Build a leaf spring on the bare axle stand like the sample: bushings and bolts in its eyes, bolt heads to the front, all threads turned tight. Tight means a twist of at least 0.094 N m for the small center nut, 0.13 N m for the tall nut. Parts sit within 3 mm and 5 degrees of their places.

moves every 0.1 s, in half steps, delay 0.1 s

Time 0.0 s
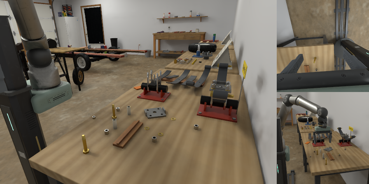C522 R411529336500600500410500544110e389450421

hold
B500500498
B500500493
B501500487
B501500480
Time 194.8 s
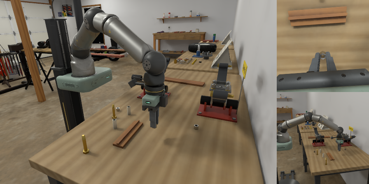C522 R510583383500600500540500592016e453490445

R506446606502432502500
R506462608500430502500
R508470610500428500500
R506470610502428500500
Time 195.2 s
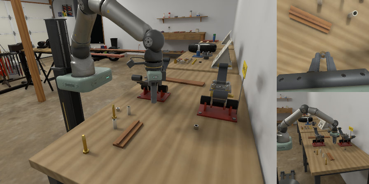C522 R512570405500600499492501600016e447472454

R506470610502430500500
R508470608502430500500
R506470608502430500500
R506470608500430500500
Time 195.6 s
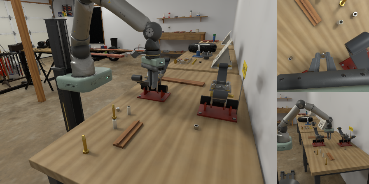C522 R513563432500600500435500576016e441459466

R506470610500430500500e481470532
R508470610500428500500
R508470608502428500500
R508470610502430500500
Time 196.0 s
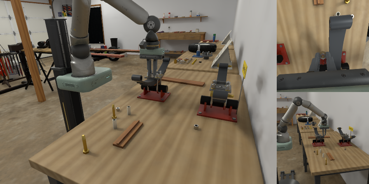C522 R515556456500600499405501531016e437452473

R506470608500430500500
R506470608500430500500
R506474608502430502500
R507482602502434502500
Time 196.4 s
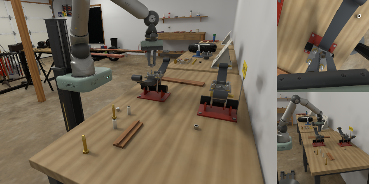C522 R516550478500600499401500485016e436449479

R506508584500446500500
R503534563500460498500
R503548535502476500500
R502544514502490500500
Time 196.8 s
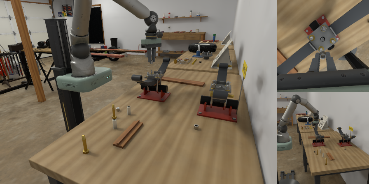C522 R517553497500600500417500444016e441450480

R499528504
hold
hold
hold
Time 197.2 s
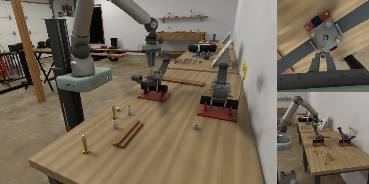C522 R517558498500600500419500442016e443451479

R500510498
R500522498
R500526500
R500522500
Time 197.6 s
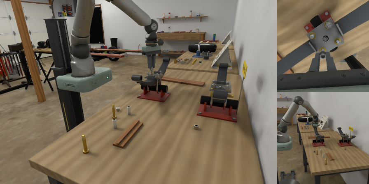C522 R517562498500600500419500442016e445453478

R500520500
R500518500
hold
R500502500498500500500
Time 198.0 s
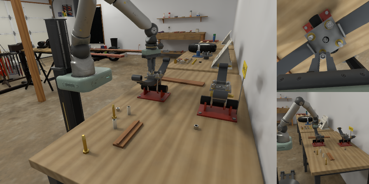C522 R517565498500600500419500442016e446454477

hold
hold
R500500500500546500500
R500500500500592500500
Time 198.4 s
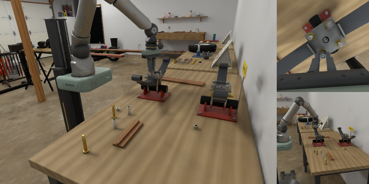C522 R517565498500600500411500454016e447453479

R500500500500608500500e503486535
R500500500500608500500
R500500498500608500500
R500500498500610500500
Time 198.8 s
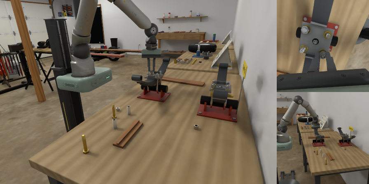C522 R517565498500600500406500533016e447450487

R500500498500610500500
R500500498500608500500
R500500498500608500500
R500500500500610500500
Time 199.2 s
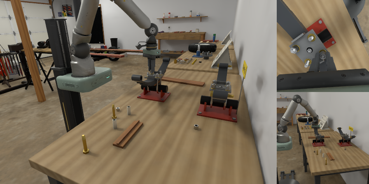C522 R517565498500600500452500588016e448449492

R500500500500610500500
R500500500500610500500
R500500500500608500500
R500500500500608500500
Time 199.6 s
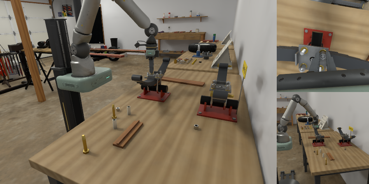C522 R517565498500600500542500591016e449447500

R500500500500610500500
R500500500500610500500e504498517
R500500500500608500500
R500500500500608500500
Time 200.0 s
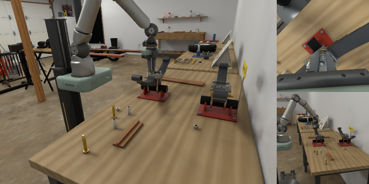C522 R517565498500600500592500540016e450447504

R500500500500610500500
R502500500500610500500
R502500500500608500500
R502500500500608500500
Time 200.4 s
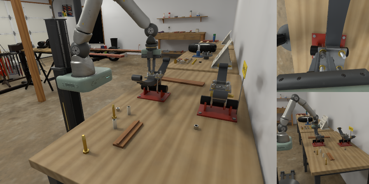C522 R517565498500600500591500459016e451446509

R502500500500610500500
R502500500500602500512
R502500500500564500500
R502500500500522500500
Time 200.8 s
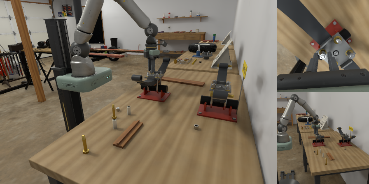C522 R517565498500600500535500406028e452447515

hold
R500502500500492500500
R498502500500454500500
R498500500500416500500
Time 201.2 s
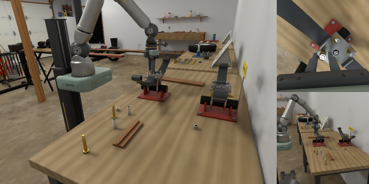C522 R517566498500600500547500412028e452447514

R500498500500398500500
R502500500500394500500
R500500500500394500500
R500500500500394500500e494500471
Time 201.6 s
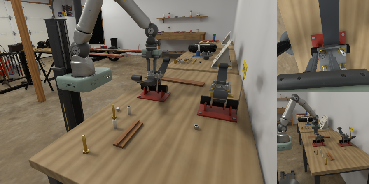C522 R517566498500600500592500462028e451446511

R500500500500394500500
R500500498502394500500
R500500500502394500500
R500500500500394500500
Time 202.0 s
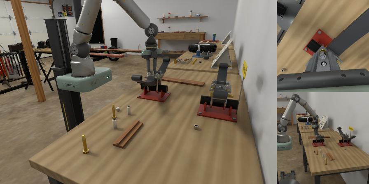C522 R517565498500600501592500540028e450447505

R498500500500394500500
R498500500500394500500
R500500500500396500500
R500500500500396500500
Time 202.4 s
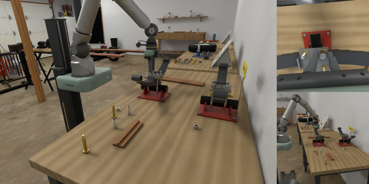C522 R517565498500600500534500594028e449447500

R500500500500394500500
R500500500500394500500
R500500500500394500500e495508467
R500500500500394500500
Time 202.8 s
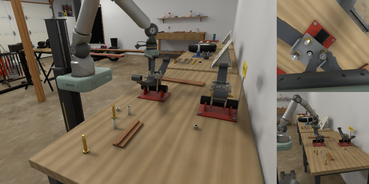C522 R517565498500600500456500590028e449448495

R500500498500394500500
R500500500500394500500
R500500500500396500500
R500500500500396500500
